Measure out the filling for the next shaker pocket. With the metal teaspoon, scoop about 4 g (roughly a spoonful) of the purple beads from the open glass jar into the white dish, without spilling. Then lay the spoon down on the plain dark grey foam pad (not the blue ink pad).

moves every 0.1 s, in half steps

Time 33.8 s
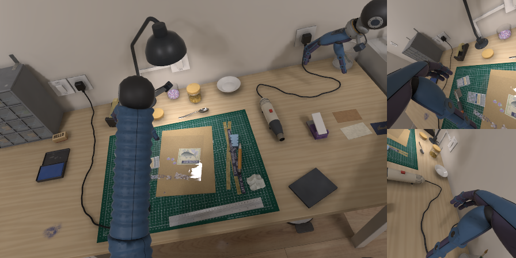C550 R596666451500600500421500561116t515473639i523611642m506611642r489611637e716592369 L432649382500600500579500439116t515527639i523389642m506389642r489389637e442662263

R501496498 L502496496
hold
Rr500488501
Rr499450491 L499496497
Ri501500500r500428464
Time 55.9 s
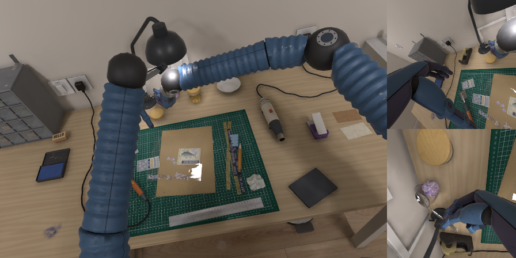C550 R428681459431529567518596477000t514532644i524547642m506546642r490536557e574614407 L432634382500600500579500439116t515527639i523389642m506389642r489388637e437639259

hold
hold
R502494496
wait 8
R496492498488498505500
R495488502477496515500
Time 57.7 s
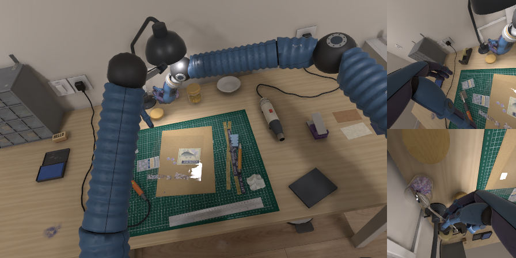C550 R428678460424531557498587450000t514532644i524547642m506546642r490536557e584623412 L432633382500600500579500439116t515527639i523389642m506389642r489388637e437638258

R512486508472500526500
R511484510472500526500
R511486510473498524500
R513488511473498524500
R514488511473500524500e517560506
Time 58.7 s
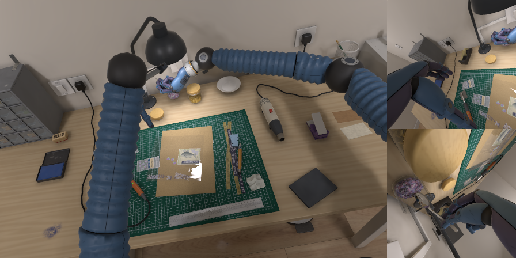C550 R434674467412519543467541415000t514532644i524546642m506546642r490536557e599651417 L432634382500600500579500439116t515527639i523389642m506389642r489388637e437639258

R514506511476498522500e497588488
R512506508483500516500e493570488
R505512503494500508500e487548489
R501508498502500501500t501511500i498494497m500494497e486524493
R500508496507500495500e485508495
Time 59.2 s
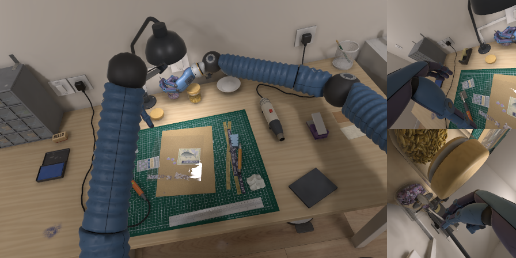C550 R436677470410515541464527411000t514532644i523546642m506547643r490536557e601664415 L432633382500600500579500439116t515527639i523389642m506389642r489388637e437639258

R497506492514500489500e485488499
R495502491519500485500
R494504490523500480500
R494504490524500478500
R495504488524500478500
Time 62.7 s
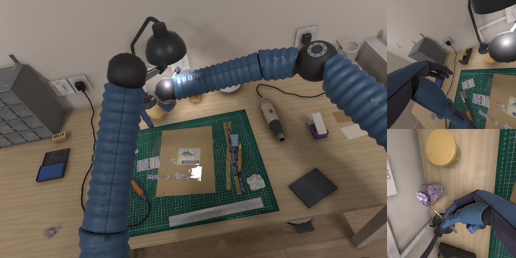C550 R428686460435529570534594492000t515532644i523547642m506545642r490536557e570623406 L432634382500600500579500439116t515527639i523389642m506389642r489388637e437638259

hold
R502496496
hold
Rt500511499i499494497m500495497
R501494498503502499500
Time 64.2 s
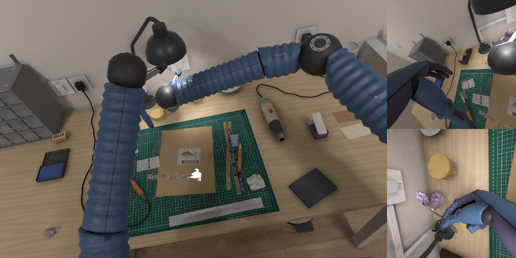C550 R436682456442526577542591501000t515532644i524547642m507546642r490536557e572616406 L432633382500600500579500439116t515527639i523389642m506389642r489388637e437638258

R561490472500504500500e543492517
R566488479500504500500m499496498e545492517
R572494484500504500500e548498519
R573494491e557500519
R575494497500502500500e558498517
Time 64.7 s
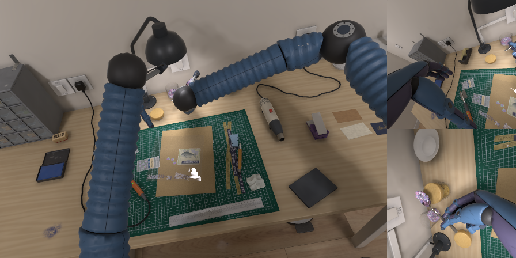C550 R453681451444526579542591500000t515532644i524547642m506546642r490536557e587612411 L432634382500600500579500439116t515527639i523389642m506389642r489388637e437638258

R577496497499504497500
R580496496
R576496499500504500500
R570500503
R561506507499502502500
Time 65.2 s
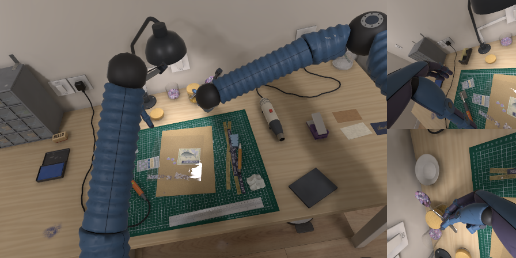C550 R473681451446526580542591498000t515532644i524547642m506546642r490536557e606612415 L432634382500600500579500439116t515527639i523389642m506389642r489388637e437638258

R551510514496502503500
R541516520496502505500e537514507
R532522525495502506500
R525522526492500507500
R522520524490500511500
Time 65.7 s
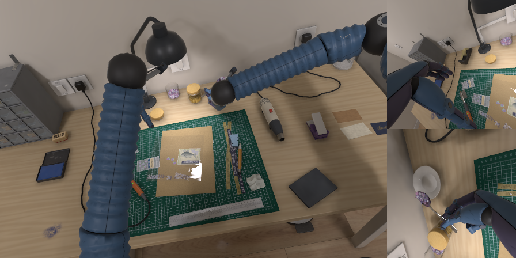C550 R484687457446528579537592493000t515532644i524547642m506546642r490536557e617616417 L432634382500600500579500439116t515527639i523389642m506389642r489388637e437639258

R517514520489500514500
R514508513485500517500
R510502507481500520500
R507496504481500522500
R507490504480500523500
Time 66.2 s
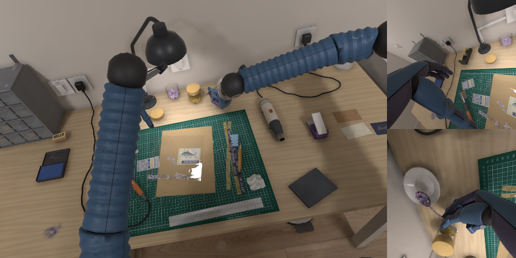C550 R487690461441530575522595479000t515532644i524547642m506546642r490536557e628621418 L432634382500600500579500439116t515527639i523389642m506389642r489388637e437639258

R507488504477500524500e535518501
R509486504477500524500e536514500
R508484506479498525500
R510482507481500526500
R512486508481502526500
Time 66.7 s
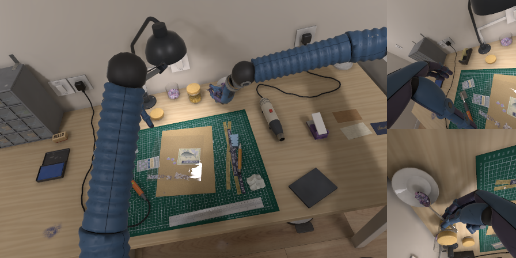C550 R489688462435530570500592460000t515532644i524547642m506546642r490536557e639625418 L432633382500600500579500439116t515527639i523389642m506389642r489388637e437638258

R512484508482502527500
R514482509484504528500
R512478508486506529500
R512480508488508530500
R514480509488510530500
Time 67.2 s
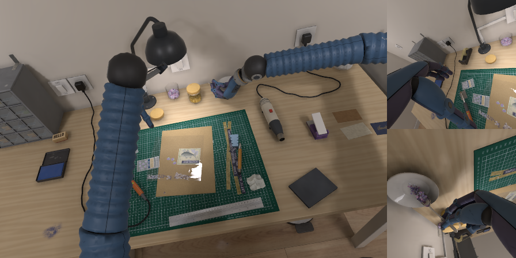C550 R491683465431523569475582448000t515532644i524547642m506546642r490536557e649631417 L432634382500600500579500439116t515527639i523389642m506389642r489388637e437639258

R515480510486510529500e524514496
R515482510487510527500e520510496
R514482511487510527500
R516480512485512526500
R518484513485512526500
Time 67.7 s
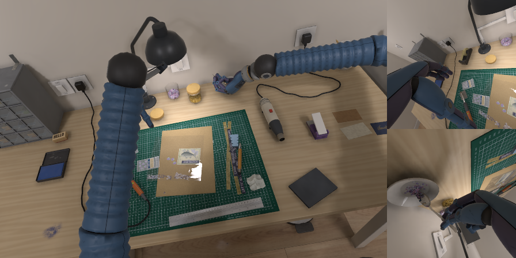C550 R496679469434516574451565442000t515532644i524547642m506546642r490536557e658634415 L432633382500600500579500439116t515527639i523389642m506389642r489388637e437639258

R515484510485512526500
R516484512482512527500
R514484511483510525500
R515486510485510522500
R513490506489508517500
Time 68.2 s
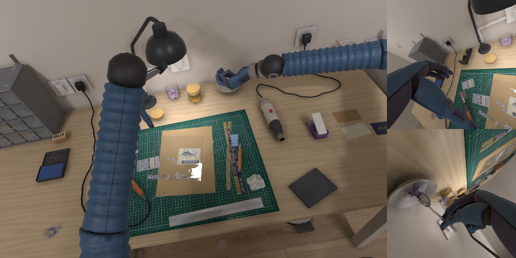C550 R500676473439513578432543440000t515532644i524547642m506546642r490536557e663638414 L432634382500600500579500439116t515527639i523389642m506389642r489388637e437639258

R509492504493504510500
R504494500497502505500
R501492498
R500496496499500502500
hold
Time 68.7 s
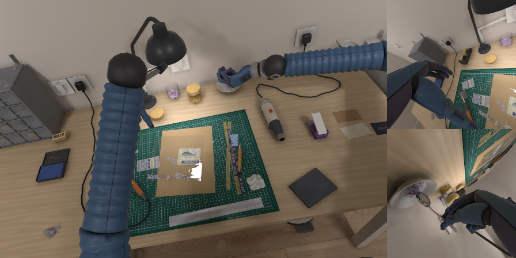C550 R501675475440512579429536440000t515532644i524547642m506546642r490536557e665640413 L432634382500600500579500439116t515527639i523389642m506389642r489388637e437639258

Ri498493497m500495497
hold
hold
hold
hold
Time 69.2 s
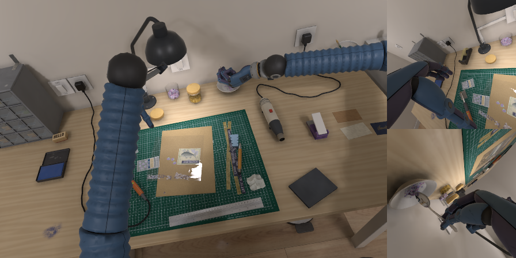C550 R501676475440512579429536440000t515532644i524547642m506546642r490536557e665640413 L432634382500600500579500439116t515527639i523389642m506389642r489388637e437639258

hold
hold
hold
hold
R496490494504498495500
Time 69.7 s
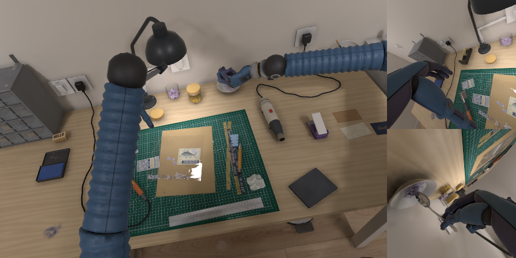C550 R501676475440513579429536440000t515532644i524547642m506546642r490536557e665640413 L432634382500600500579500439116t515527639i523389642m506389642r489388637e437639258

R492486489507496490500
R487478485513492482500
R483476480517488475500
R477472478520488472500
R475476479520488472500e457470510
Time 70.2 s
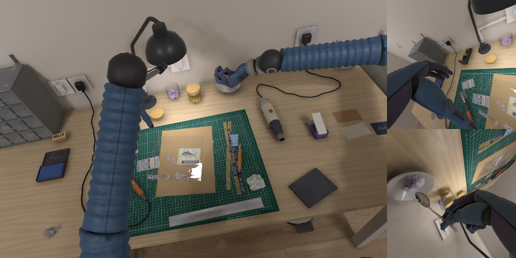C550 R497671471436513576441555441000t515532644i524547642m506546642r490536557e661634415 L432634382500600500579500439116t515527639i523389642m506389642r489388637e437639258

R466480479520488472500
R460482478518488471500
R455490478519488469500
R454490480521488470500
R454492480520488472500
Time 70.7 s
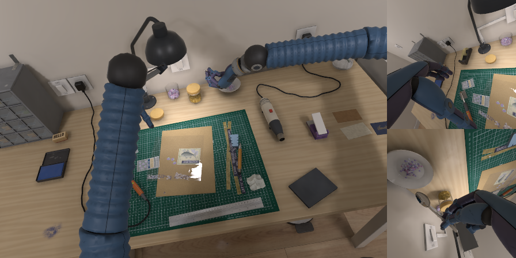C550 R486669466432517571466578448000t515532644i524547642m506546642r490536557e648627417 L432634382500600500579500439116t515527639i523389642m506389642r489388637e437638258

R453494482520488472500
R443498484518488471500e414472507
R430502484518490473500e400472505
R416504486516490477500e387478503
R407508486515490478500e378484499
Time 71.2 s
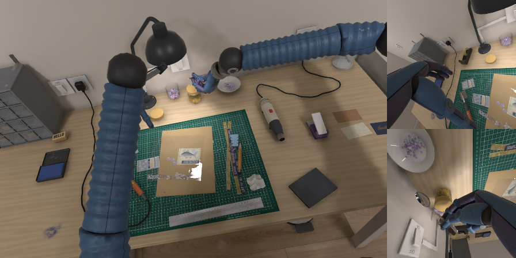C550 R469670462429523566492591460000t515532644i524547642m506546642r490536557e626620418 L432634382500600500579500439116t515527639i523389642m506389642r489388637e437639258

R404510487515492478500e376484491
R406510488517492479500e374486485 L502496496
R406510488517490479500
R410512489515492478500
R415514492513494482500
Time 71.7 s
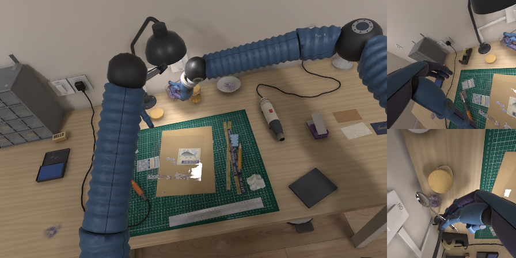C550 R444675460428528564513595473000t515532644i524547642m506546642r490536557e595616414 L432634382500600500579500439116t515527639i523389642m506389642r489388637e437639258

R426514493511494487500
R440518495e417520478
R453518497501500498500e432522480
R466514497e450522484
R478510496e459520489
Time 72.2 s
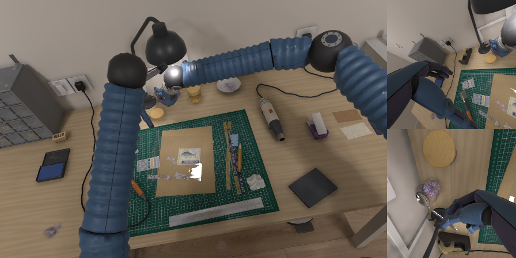C550 R429681459429530563520595477000t515532644i524547642m506546642r490536557e578618409 L432634382500600500579500439116t515527639i523389642m506389642r489388637e437639258

R488502497
hold
R503494499
hold
hold
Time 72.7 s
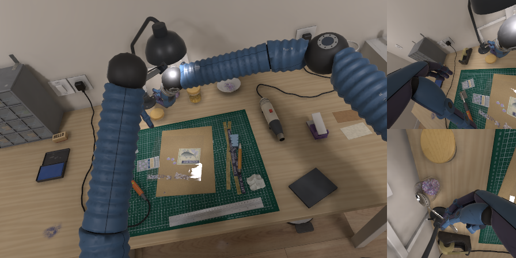C550 R427681459429530563519595477000t515532644i524547642m506546642r490536557e576619408 L432633382500600500579500439116t515527639i523389642m506389642r489388637e437639258

hold
hold
R501494498
hold
hold
R501496498
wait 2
R504492497490500506500
R505490498480502515500
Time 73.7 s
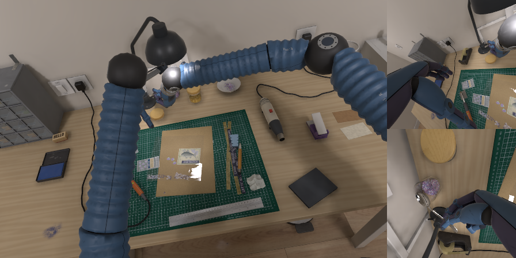C550 R427681459428530563519595476000t515532644i524547642m506546642r490536557e577620409 L432634382500600500579500439116t515527639i523389642m506389642r489388637e437639259

R506490501474502521500
R504488500473500523500
R505488503473500524500
R505486503473500524500e523538511
R508488506473500523500e524540510
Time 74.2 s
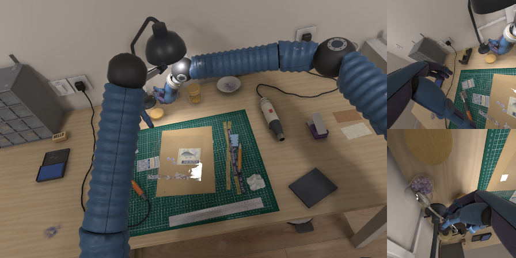C550 R428680460423530556499587451000t515532644i524547642m506546642r490536557e585627413 L432634382500600500579500439116t515527639i523389642m506389642r489388637e437639258

R508486506475498524500e520544510
R512490508475498524500
R510488507473500524500
R513490511473500523500
R511492510475500524500
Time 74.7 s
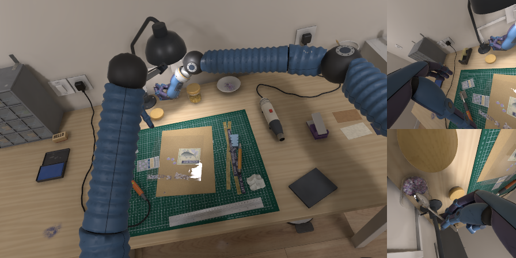C550 R430677463417526549482571432000t515532644i524546642m506547642r490536557e593638416 L432634382500600500579500439116t515527639i523389642m506389642r489388637e437639258

R513494511475500524500
R513498511476498522500e511556501
R513502511480498519500
R511504510483500516500
R508502506489500513500
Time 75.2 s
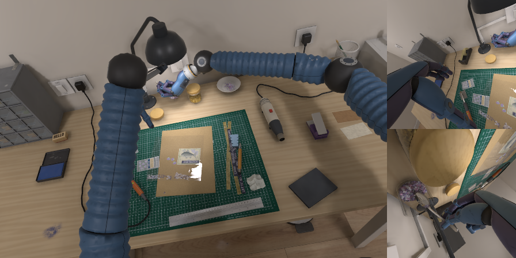C550 R433678466413521544472553420000t515532644i524546642m506547642r490536557e599650417 L432634382500600500579500439116t515527639i523389642m506389642r489388637e437639258

R505502503496500505500
R503502499506500496500
R500502496514500489500
R498504495519500485500
R498504495519500485500
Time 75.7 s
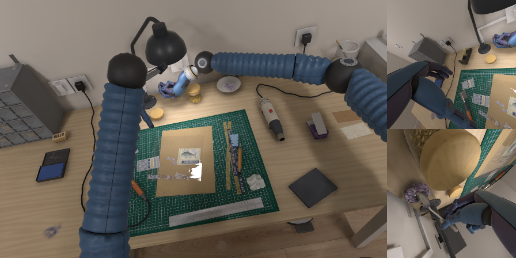C550 R434680467413521545473557422000t515532644i524546642m506547642r490536557e598649417 L432634382500600500579500439116t515527639i523389642m506389642r489388637e437639258

R500504496517500484500e478474496
R502506496516500486500
R502502496516500486500
R500506496516500486500
R498506495517502484500
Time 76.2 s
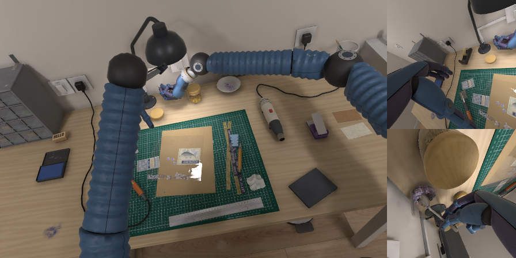C550 R434683467416525549482571432000t515532644i524546642m506546642r490536557e596641417 L432634382500600500579500439116t515527639i523389642m506389642r489388637e437639258

R496508494517502484500
R495502491516500486500
R495500491515500487500e470482492
R495498491514500489500t502511499e475484492
R494496490512500488500e471486490
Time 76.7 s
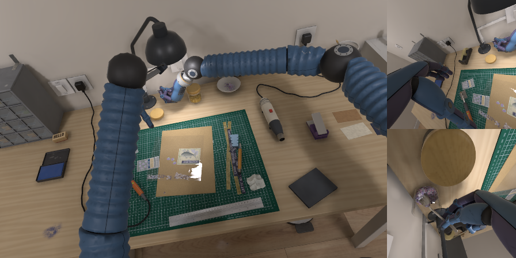C550 R433685466420528553491582443000t515532644i524547642m506546642r490536557e592635415 L432634382500600500579500439116t515527639i523389642m506389642r489388637e437639258

R495498488515500487500e464484491
R491496487519500485500
R493498488520500483500
R491498487520500483500
R493500488520502481500
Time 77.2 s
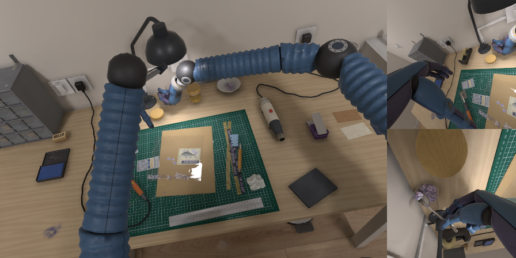C550 R431686463424530557503590457000t515532644i524547642m506546642r490536557e585628413 L432634382500600500579500439116t515527639i523389642m506389642r489388637e437639258

R494502486520502481500
R492500485522500482500
R493500488522500482500
R493502488520500483500e456488481
R494500490516502486500e458490482
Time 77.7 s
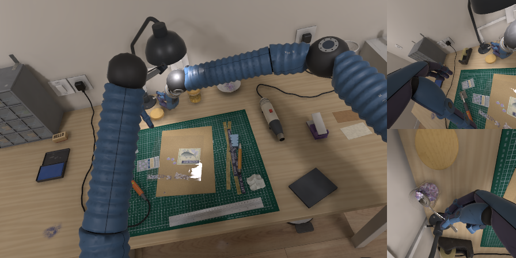C550 R429688461429531563518595474000t515532644i524547642m506546642r490536557e577622410 L432634382500600500579500439116t515527639i523389642m506389642r489388637e437639258

R495494491514502489500e465496485
R497494492512500490500e469498487
R498488495512500490500
R498486495512500488500
R500490496516500486500
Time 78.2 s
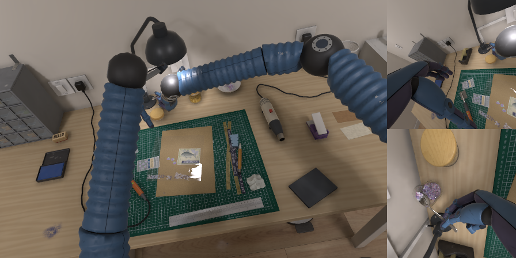C550 R428686460432530567528595486000t515532644i524547642m506546642r490536557e572618407 L432634382500600500579500439116t515527639i523389642m506389642r489388637e437638258

R499490497518500486500
R500492496512502490500
hold
hold
hold
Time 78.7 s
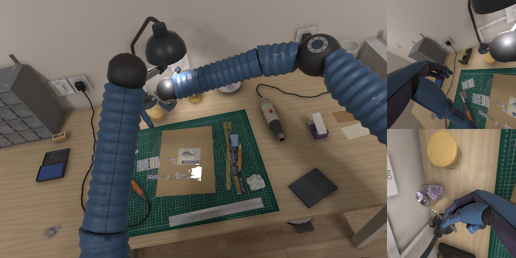C550 R428686460434529570534594493000t515532644i524547642m506546642r490536557e569616405 L432634382500600500579500439116t515527639i523389642m506389642r489388637e437639259

Rt500510500
hold
hold
R498496495
hold
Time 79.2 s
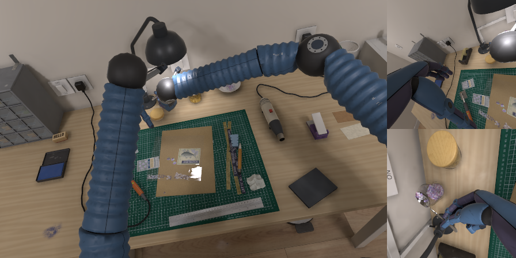C550 R428686460434529570534594493000t515532644i524547642m506546642r490536557e569616405 L432634382500600500579500439116t515527639i523389642m506389642r489388637e437639258

hold
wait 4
R501492498503500499500
R498490499504502497500
R499488497504504495500
R503486495507506495500
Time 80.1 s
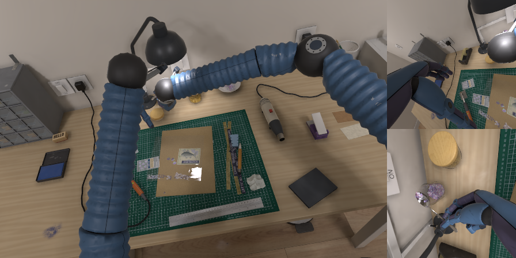C550 R428685460436529571536593494000t515532644i524547642m506546642r490536557e567616404 L432634382500600500579500439116t515527639i523389642m506389642r489388637e437639258

R514484489507506495500
R527484482506506496500
R540484473504506497500e513484504
R550486466501506498500
R558486468
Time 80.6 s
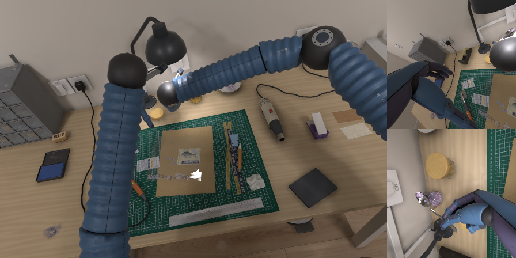C550 R436682455441528575539592496000t515532644i524547642m506546642r490536557e572610405 L432634382500600500579500439116t515527639i523389642m506389642r489388637e437639259

R562488473500504500500
R566490479500504500500e546490516
R570494485501504498500e548490515
R575492492e552494516
R579498494500504500500e560500518
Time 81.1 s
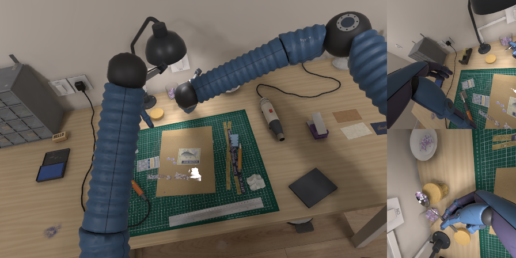C550 R454681451443528577539592495000t515532644i524547642m506546642r490536557e588606410 L432634382500600500579500439116t515527639i523389642m506389642r489388637e437639259

R579496498e565502518
R579494498500504500500e564500515
R576498499e563516517
R568502502498502499500e566536521
R560510509497502501500e559546520
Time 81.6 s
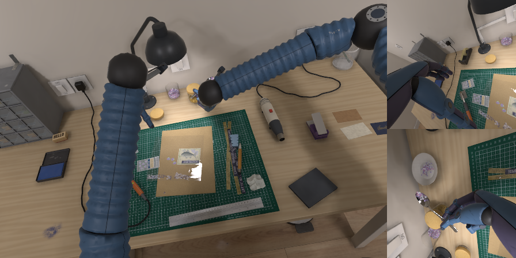C550 R472681451444528578538592494000t515532644i524547642m506546642r490536557e607608414 L432634382500600500579500439116t515527639i523389642m506389642r489388637e437639258

R548510515497502505500e549530513
R539520521495502506500
R530520526495502506500
R525522526492500507500
R520520523490500511500
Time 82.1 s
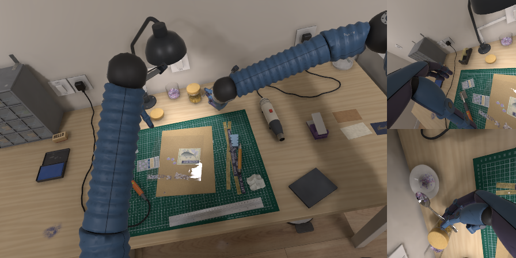C550 R483687457444529578534593489000t515532644i524547642m506546642r490536557e619614417 L432634382500600500579500439116t515527639i523389642m506389642r489388637e437639258

R517514520488500516500
R513508511484500519500
R510498507481500520500t500511499m500496498
R505492503480500523500
R505490503477498524500e534516499
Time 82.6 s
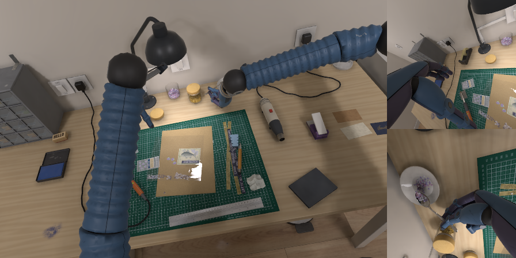C550 R487690461439531573516595474000t515532644i524547642m507546642r490536557e630620418 L432634382500600500579500439116t515527639i523389642m506389642r489388637e437639258

R507488504477498524500
R509484504479500525500
R511488505479500525500
R512484508481500526500
R512482508481502526500
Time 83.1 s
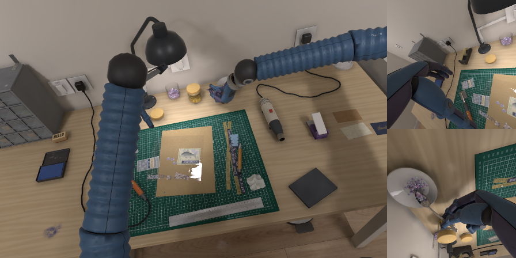C550 R489687462432530567495589455000t515532644i524547642m507547642r490536557e641625418 L432634382500600500579500439116t515527639i523389642m506389642r489388637e437639258

R514482509482504527500
R512480508486506529500
R514480509488508530500
R514482509486508529500
R513480511486508529500e524512496
